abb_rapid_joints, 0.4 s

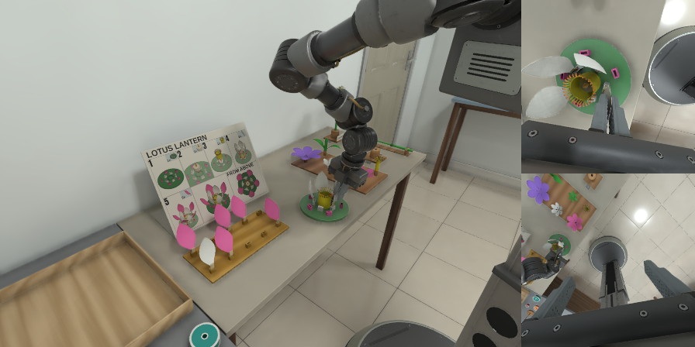R joints 138 28 -94 133 -71 43 -147, 341 -157 613, 0 0 -100, -20 -98 0, 110. L joints 66 21 -125 106 -55 -44 -77, 367 195 81, 18 7 -98, -92 -35 -19, 5. Torso joints 927. Base. Camera -318 726 623, 82 -31 -49, -35 -94 0
T_ROB_R: MoveAbsJ [138.1,27.7,-93.7,133.4,-71.2,43.3,-146.7], vmax, fine, tool0;
T_ROB_R: g_MoveTo 110.0;
T_ROB_L: MoveAbsJ [65.8,21.0,-125.2,105.8,-54.9,-43.7,-76.9], vmax, fine, tool0;
T_ROB_L: g_MoveTo 5.2;
Set_torso [927.3];
Set_base [0.0,0.0,0.0];

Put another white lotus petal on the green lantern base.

T_ROB_L: MoveAbsJ [65.2,21.0,-125.3,104.9,-53.9,-43.7,-78.0], vmax, fine, tool0;
T_ROB_L: g_MoveTo 0.1;
Set_base [-0.1,0.0,0.0];
